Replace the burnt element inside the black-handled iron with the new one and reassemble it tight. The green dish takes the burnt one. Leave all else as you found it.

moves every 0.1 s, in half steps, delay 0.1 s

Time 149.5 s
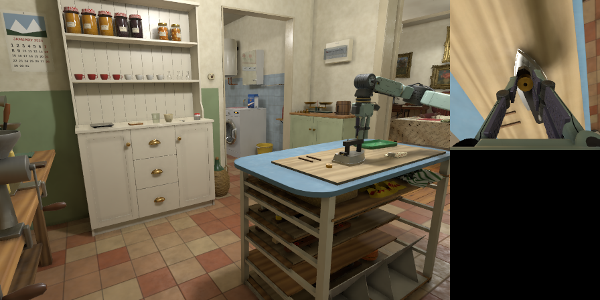C512 R658548557500600500516500401026e741505588

R499500499500564500500
R500500500500600500500
R501498501500614500500
R501498501500620500500
R500500500500618500500
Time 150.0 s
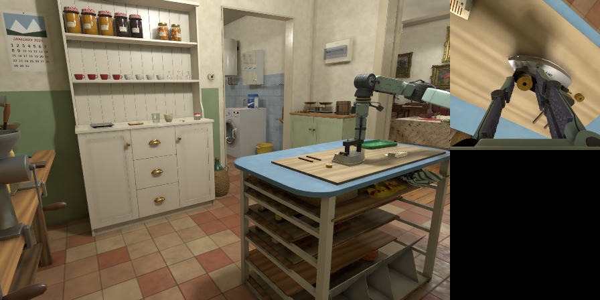C512 R658548556500600500435500424037e742499587

R500500500500620500500
R500500500500616500500
R500500500499616501500
R501500501499618501500e504492498
R500500500500620500500
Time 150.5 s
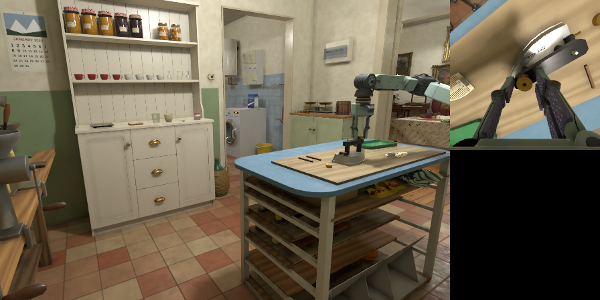C512 R658548557500600500404500527037e744493585

R500500500500618500500e499506501
R500500500500618500500
R500500500500616500500e500506503
R500498500500616500500e500504503
R500500500500620500500e504492498
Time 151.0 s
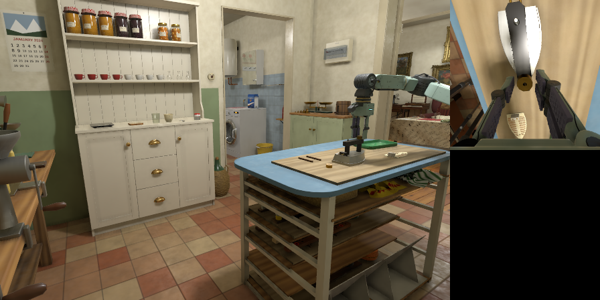C512 R658548556500600500471500596037e744493585

R500502500500618500500e503498500
R500500500500616500500e503498500
R500500500500618500500e500506503
R500500500500618500500e501502501
R500500500500618500500e499506501
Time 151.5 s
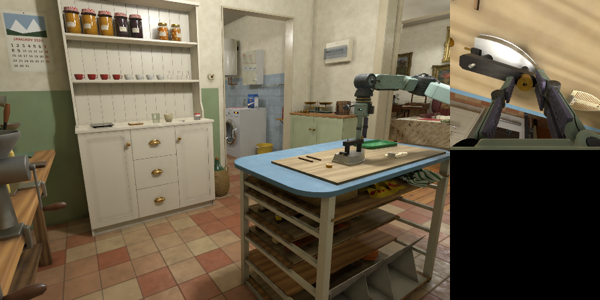C512 R658548556500600500581500559037e744492585

R500500500500616500500e500502500
R499500499500618500500e501496499
R500500500500620500500e499504501
R500500500500612500500
R500500500500582500500
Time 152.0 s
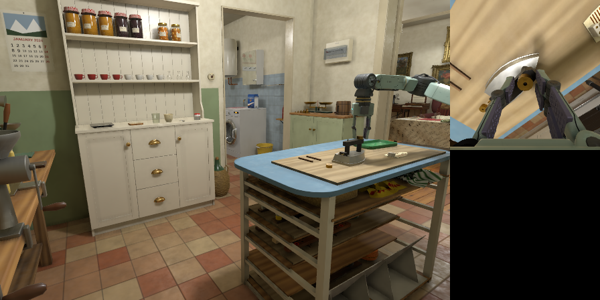C512 R658548556500600500593500464037e744493585

R500500500500546500500
R500500500500522500500
hold
hold
R501500499500488500480
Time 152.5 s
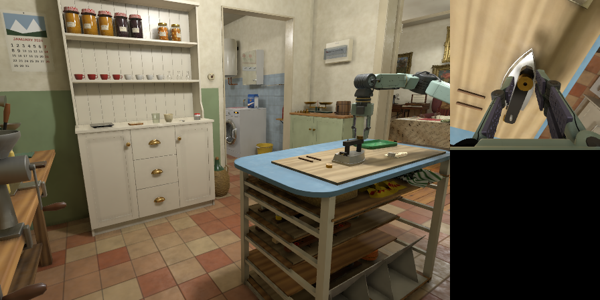C512 R658548556500600500577500436037e744490584

R501500499500472500500
R500500500500438500500
R500500500500404500500e495534512
R500500500500384500500
R500500500500384500500
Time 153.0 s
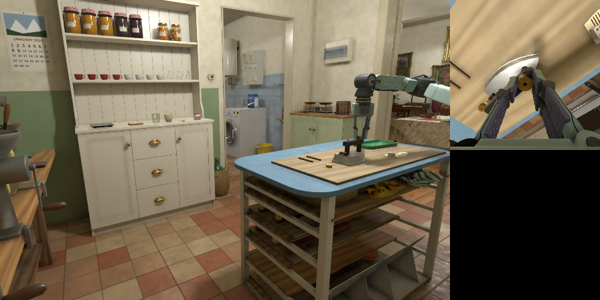C512 R658548556500600500600500497025e743496586

R500500500500382500500
R500500500500380500500
R500500500500382500500
R500500500500382500500
R500500500500382500500e497504500
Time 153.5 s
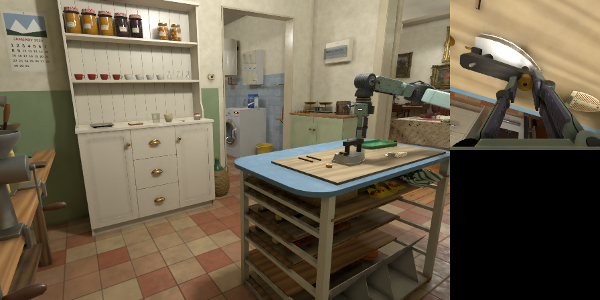C512 R658548556500600500546500589025e742503587

R500502500501382499500
R500502500501382501500
R500502500500384500500e501492499
R500502500500384500500
R500502500500384500500
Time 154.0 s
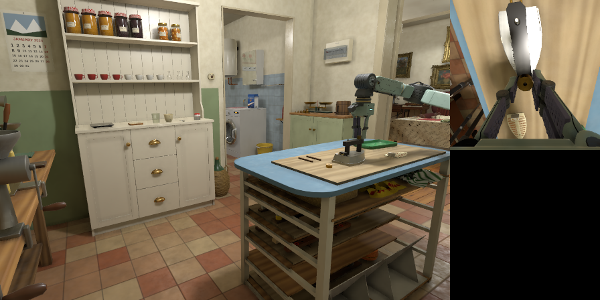C512 R658548556500600500450500587025e742503587

R500502500501384499500e501494499
R499502499501382501500e503484497
R499502499500382500500
R499502499500382500500e500502500
R500502500500380500500e501494499
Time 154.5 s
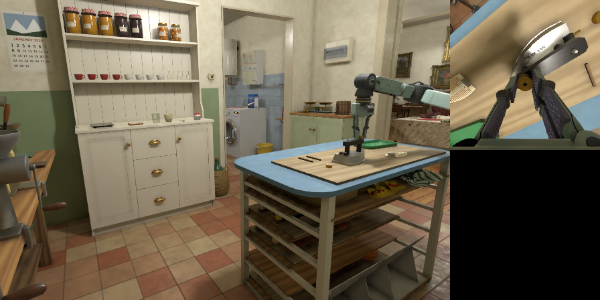C512 R658548556500600500401500484025e742503587

R500502500500380500500
R499502499500380500500e499506501
R499502499500382500500e501492499
R499502499500382500500
R499502499500390500500
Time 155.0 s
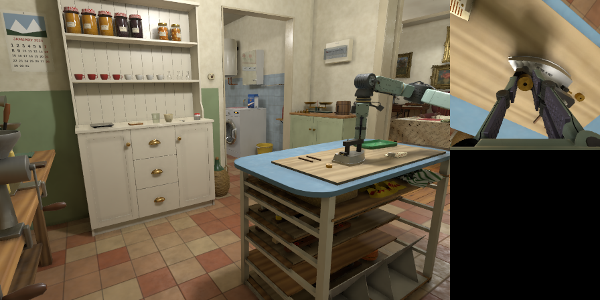C512 R658548557500600500461500408025e742502587

R499502499500416500500
R499500499500452500500
R499500499500478500500
hold
hold
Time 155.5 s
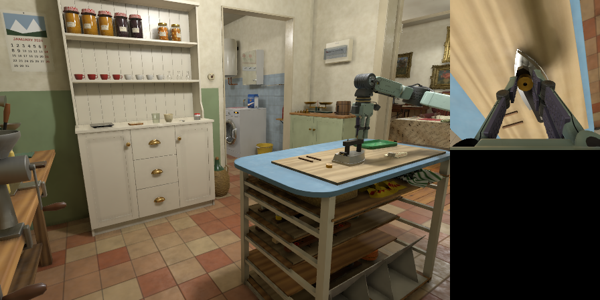C512 R658548557500600500514500401025e741506588

R500500497501510501512
R500500497501526501500
R500500500500564500500
R500500500500600500500
R500500500500614500500
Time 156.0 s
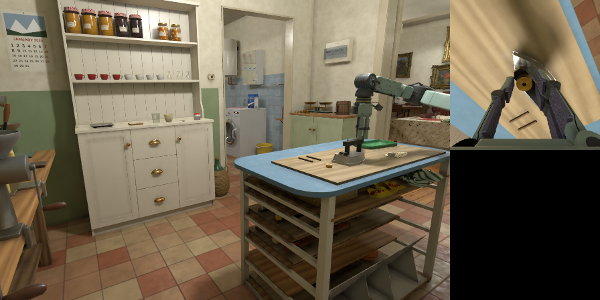C512 R658548556500600500469500405037e741503587

R500500500500618500500
R499498501499618501500
R501500501499618501500e509466492
R501500501499618501500
R500500500500620500500
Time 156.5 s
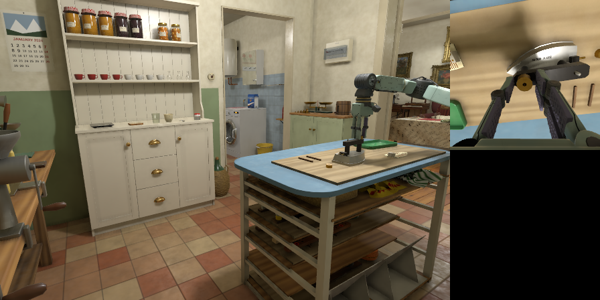C512 R658548556500600500403500475037e743497586

R500500500500618500500e503490497
R500500500499616501500e500500500
R500500500499618501500e501502501
R500500500500620500500e500500500
R500500500500620500500
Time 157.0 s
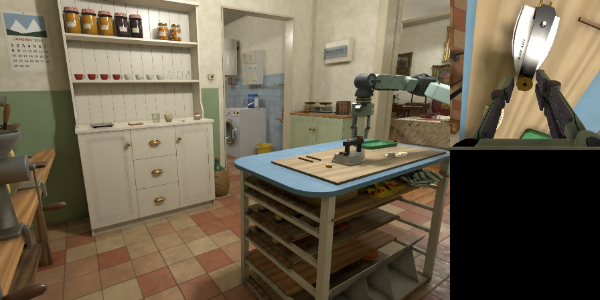C512 R658548556500600500445500583037e744493585

R500500500499616501500e500502500
R500498500499620501500e501502501
R500500500500616500500e499504501
R500500500500618500500e499502501
R500502500500620500500e500500500
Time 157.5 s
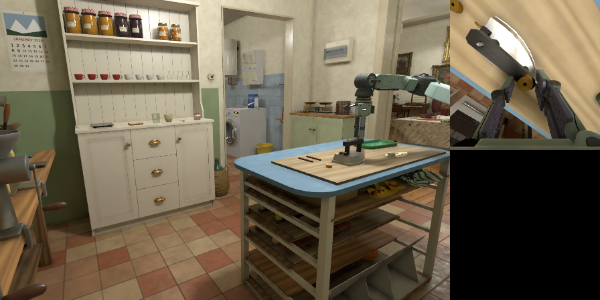C512 R658548556500600500550500587037e744493585

R500500500500620500500e499506501
R500500500500616500500
R500500500499618501500e500502500
R500498500499618501500e500500500
R500500500500618500500e500498500
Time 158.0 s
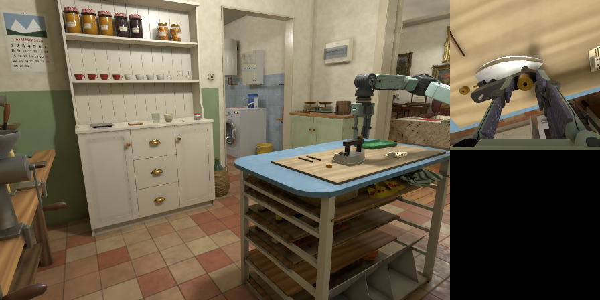C512 R658548556499600500600501493037e744493585

R500500500500614500500e497502500
R500502500500582500500
R500500500500546500500
R500498500500520500500
hold
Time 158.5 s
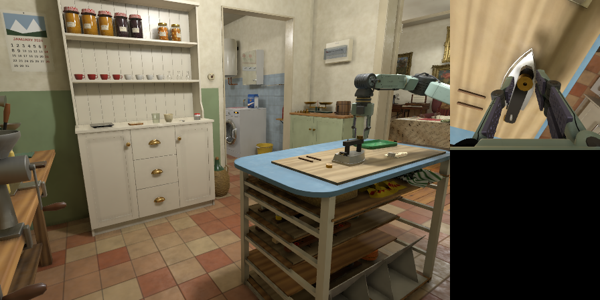C512 R658548556500600500575500433037e744491584

hold
R500500500500490500480
R500500500500474500500
R500500500500438500500
R500500500500402500500
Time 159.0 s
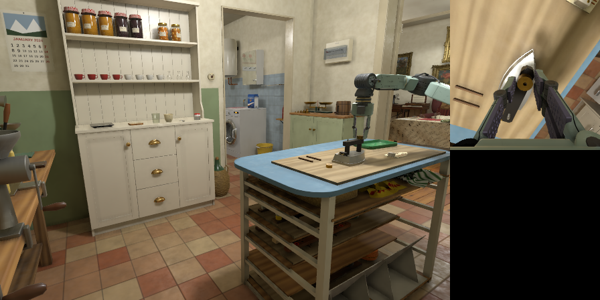C512 R658548556500600500588500453026e744493585

R500502500500384500500e491538510
R500502500500382500500
R500502500500382500500
R500502500501382499500
R500502500501380499490
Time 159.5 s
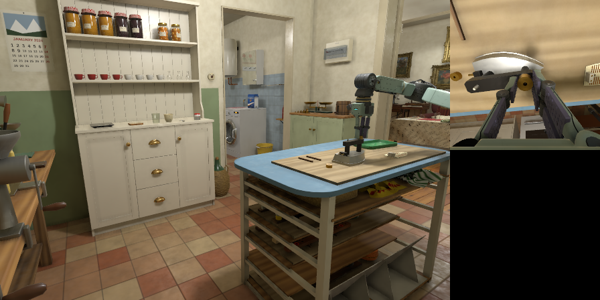C512 R658548556500600500581500558025e742502587

R500502500500382500500e497504500
R500502500500382500500
R500502500500384500500
R500502500500382500500e501494499
R500502500500384500500e503486497
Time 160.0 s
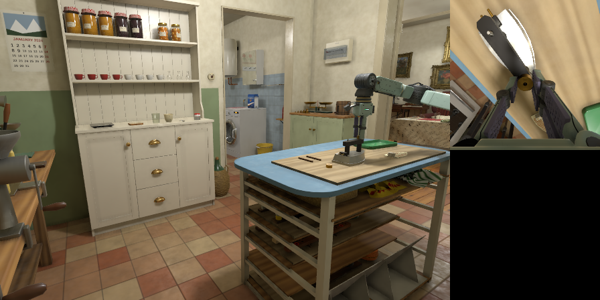C512 R658548556500600500483500599025e742503587

R500502500500382500500
R500502500500382500500e497502500
R499502499501380501500e501492499
R499502499501384501500
R499502499500382500500e497506500
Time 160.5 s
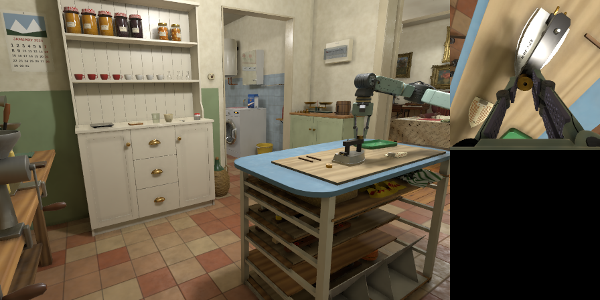C512 R658548556500600500408500539025e742502587

R500502500500380500500e503494500
R499502499500380500500
R499502499500382500500e494508500
R499502499500380500500e501494499
R499502499500380500500
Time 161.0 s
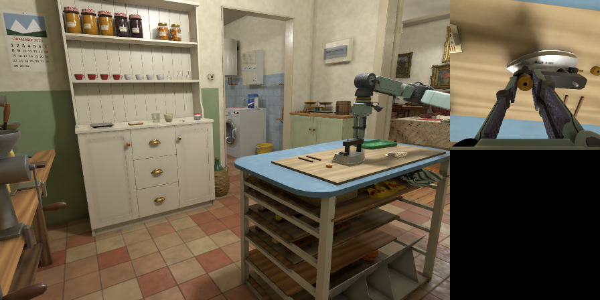C512 R658548557500600500433500426025e742502587

R499502499500382500500
R499502499501388501500
R499502499501416501500
R499500499500452500500
R499500499500478500500
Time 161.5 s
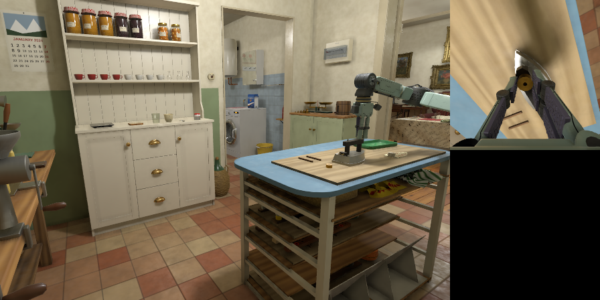C512 R658548557500600500509500400025e741506588

hold
hold
R499500499500510500512
R499502499500528500500
R500502500500564500500
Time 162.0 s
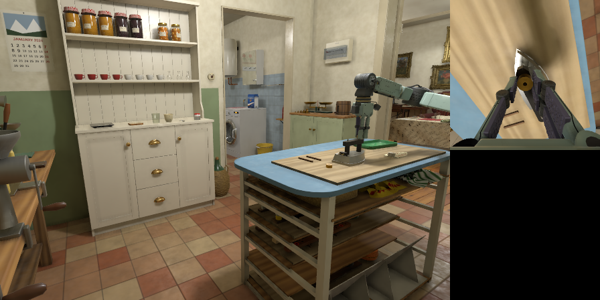C512 R658548556500600500505500400031e740507588

R500500500500600500500
R500498500500616500500
R500498500500618500500
R500500500500616500500
R501500501500618500500e511466494
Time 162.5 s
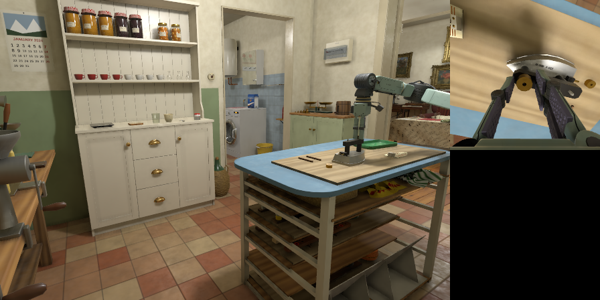C512 R658548556500600500417500444037e742500587

R500500500499618501500
R500498500499618501500
R500500500500618500500
R500500500500618500500e504484496
R500500500499618501500e503498500
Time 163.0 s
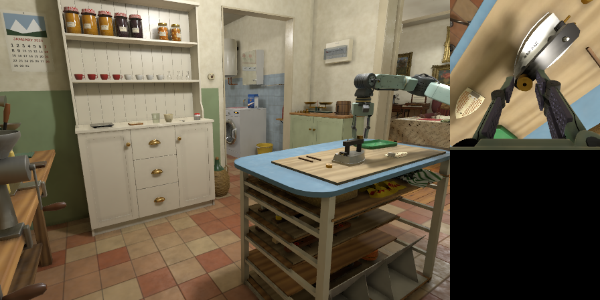C512 R658548556500600500408500540037e744493585

R500500500500618500500e503498500
R500500500500618500500e499504501
R500500500500618500500
R500500500500620500500e499506501
R500500500500620500500
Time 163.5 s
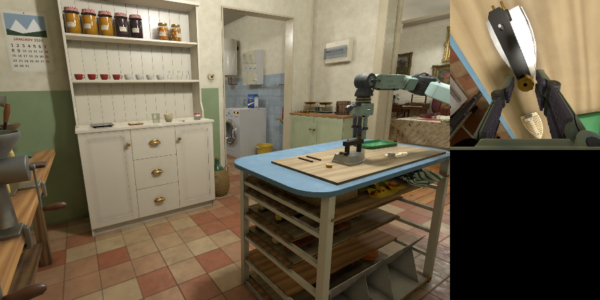C512 R658548556500600500508500600037e744492585

R500502500499618501500e500506503
R501498501500616500500e503504503
R500500500500620500500e500502500
R499500499500616500500e500502500
R500500500500616500500
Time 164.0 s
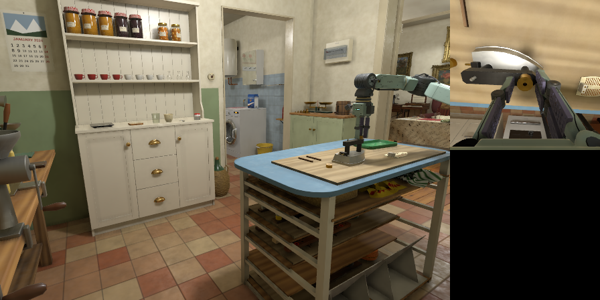C512 R658548556500600500593500536037e744493585

R500500500500618500500e500500500
R500500500500618500500e500504503
R500502500500612500500
R500500500500584500500
R500498500500548500500
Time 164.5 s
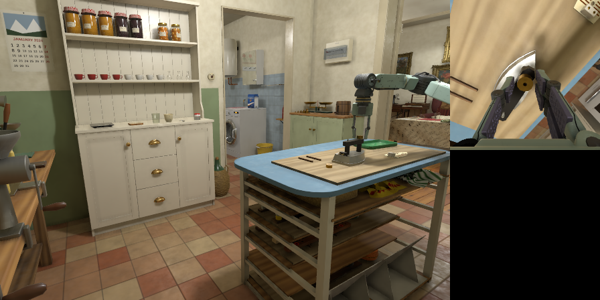C512 R658548556500600500580500440037e744490584

R500500500500520500500
R500500500500506500500
hold
hold
R500500500500490500480
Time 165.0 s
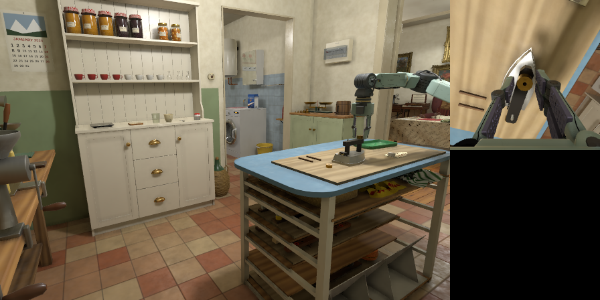C512 R658548556500600500574500433037e744489583

R500500500500474500500
R500500500500436500500
R500500500500400500500
R500500500500388500500e495536512
R500500500500384500500
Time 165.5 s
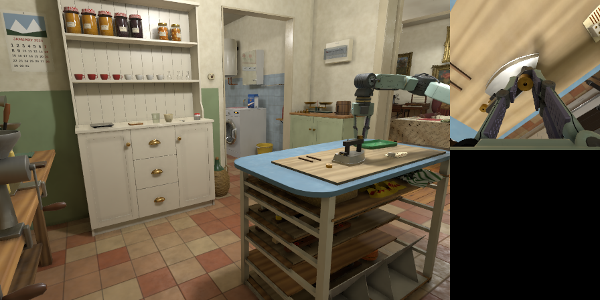C512 R658548556500600500600500495025e743494585

R500500500500382500500
R500500500500382500500
R500502500500384500500
R500502500500382500500
R500502500500380500500
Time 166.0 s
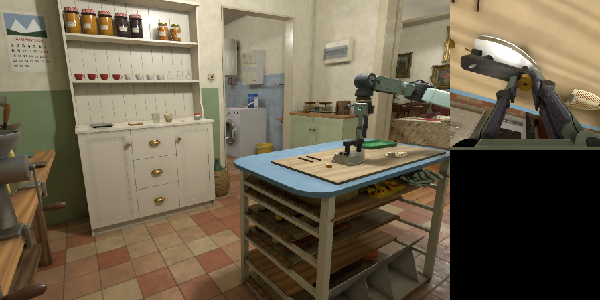C512 R658548556500600500548500588025e742502587

R500502500500382500500e500500500
R500502500500384500500
R500502500501380501500e497504500
R500502500501382501500e501492499
R500502500500382500500
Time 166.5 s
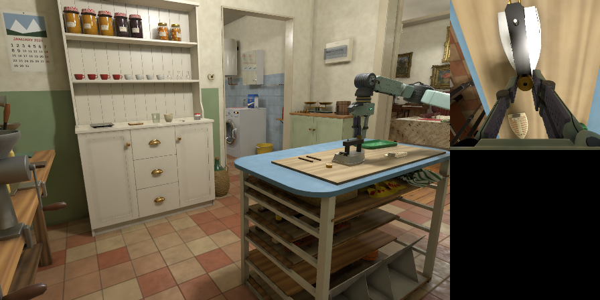C512 R658548556500600500451500587025e741503587

R500502500501384499500
R500502500501384501500e501494499
R500502500500382500500
R500502500500384500500
R499502499500384500500e501492499
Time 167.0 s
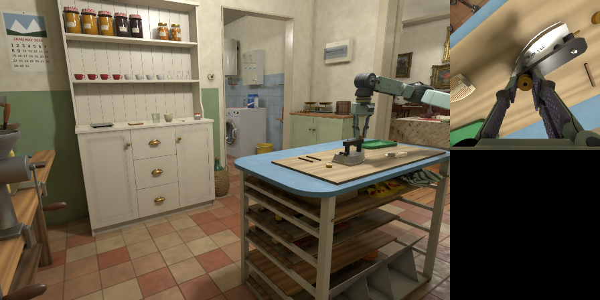C512 R658548556500600500401500484025e741504588

R499502499500382500500
R499502499500380500500
R500502500500382500500e501494499
R499502499500382500500e504486498
R499502499501388501500
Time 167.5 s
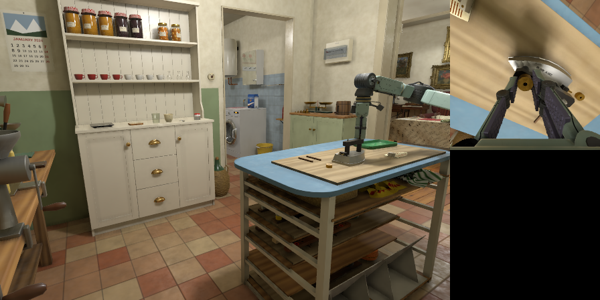C512 R658548557500600500472500404025e742502587

R499502499500420500500
R499500499500454500500
R500500500501478501500
R500500500501492501500
hold
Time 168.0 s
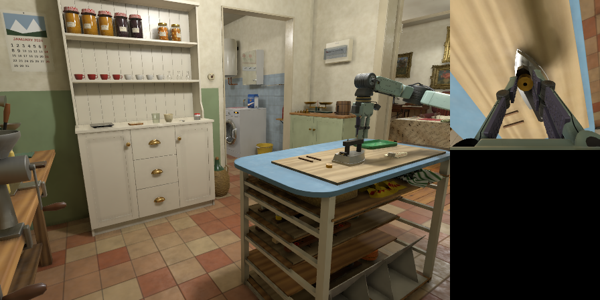C512 R658548557500600500514500401025e741505588

hold
R499500499500510500512
R499500499500526500500
R499500499500564500500
R500500500500600500500
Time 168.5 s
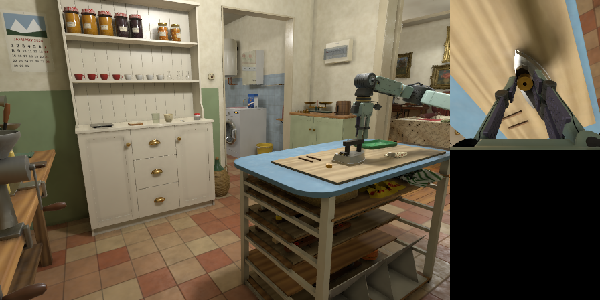C512 R658548556500600500489500401035e741503587

R501500501500614500500
R501500501500618500500
R500500500500618500500
R500500500500616500500
R500500500500618500500
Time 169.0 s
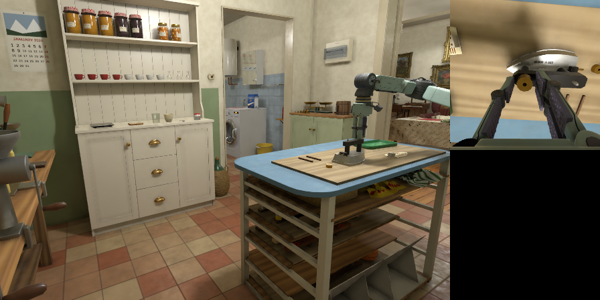C512 R658548556500600500407500464037e743496586

R500500500499620501500
R500500500499616501500e504492498
R500498500500618500500
R500500500500620500500e500500500
R500500500500620500500e501504501
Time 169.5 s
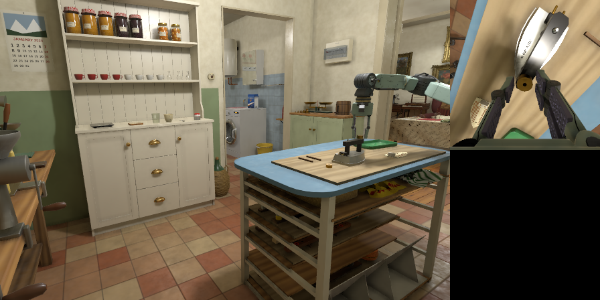C512 R658548556500600500427500569037e744492585

R500500500499618501500e501504501
R500500500500618500500e501502501
R500500500500618500500e501496499
R500500500500618500500e499504501
R500500500500620500500
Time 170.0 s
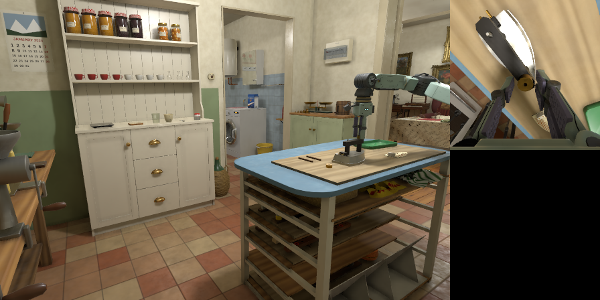C512 R658548556500600500531500595037e744493585

R500500500500618500500e501502501
R500500500500618500500e501504501
R500500500500616500500e500508503
R500500500500616500500e501502501
R500500500500620500500
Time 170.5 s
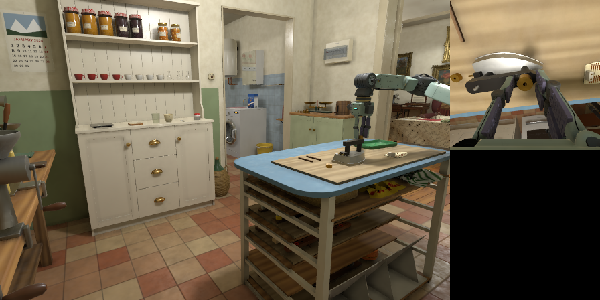C512 R658548556500600500599500514037e744493585

R500500500500618500500e500500500
R500500500500614500500
R500502500500580500500e501494499
R500498500500546500500
R500500500500520500500
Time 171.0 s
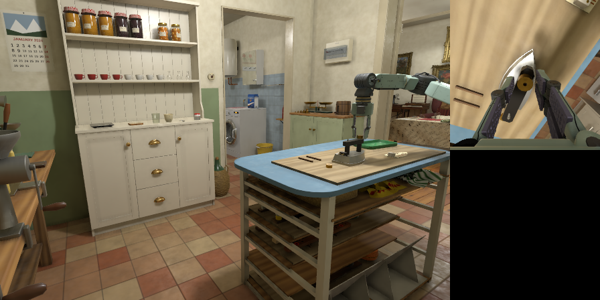C512 R658548556500600500576500435037e744491584

R500500500500506500500
R500500500
hold
R500500500500498500480
R500500500500490500500
R500500500500474500500
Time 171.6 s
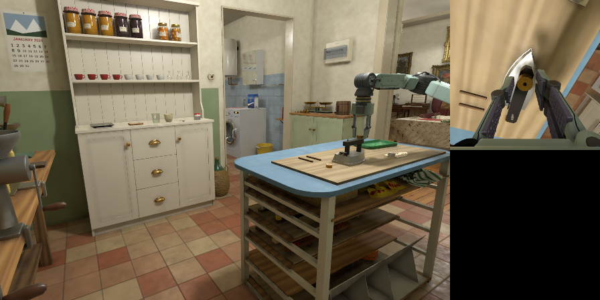C512 R658548556500600500576500435033e744491584

R500500500500438500500
R500500500500402500500
R500500500500384500500
R500500500500382500500
R500500500500382500500e495534509
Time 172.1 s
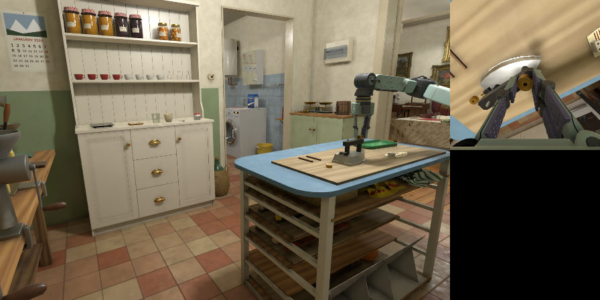C512 R658548556500600500600500504025e743496586

R500500500500380500490
R500500500500382500500
R500500500501382501500
R500500500501380501500e500500500
R500500500500384500500
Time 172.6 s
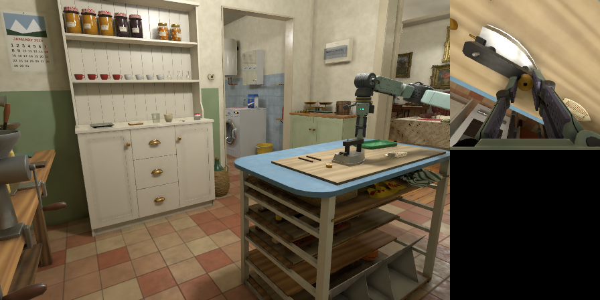C512 R658548556500600500528500596025e742503587

R500500500501382499500e497506500
R500502500501380499500e500490497
R500502500500382500500
R500502500501382501500
R499502501500382500500e501494499
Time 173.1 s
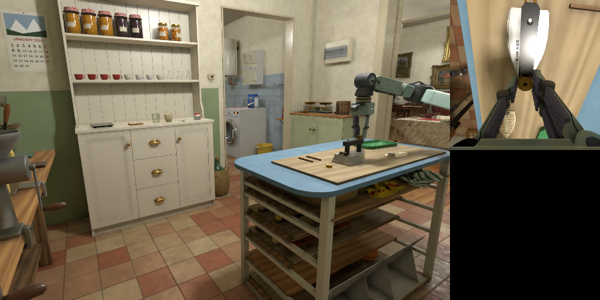C512 R658548556500600500426500568025e741504588

R499502501500380500500
R500502500501382501500
R500502500500382500500e503494500
R499502499500382500500
R500502500500384500500e499506501
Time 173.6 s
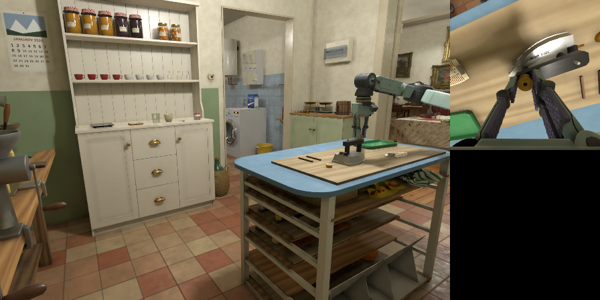C512 R658547556500600500407500462025e741503587

R500502500500382500500e500490497
R500502500500380500500
R500502500500382500500
R499500499500388500500
R499498499501418501500
